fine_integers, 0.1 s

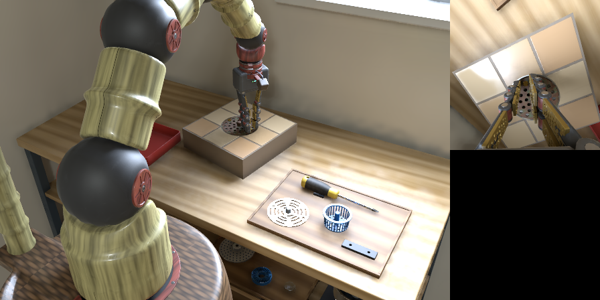R 732 199 96, 0 0 -100, -86 52 0, 17. Base. Camera -290 -450 849, 66 48 -57, 57 -82 -3
73151,19880,9647,-15421,27351,54,1726,0,0,0

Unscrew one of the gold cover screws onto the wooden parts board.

73112,19826,9669,-7285,30547,34,1727,2,3,1
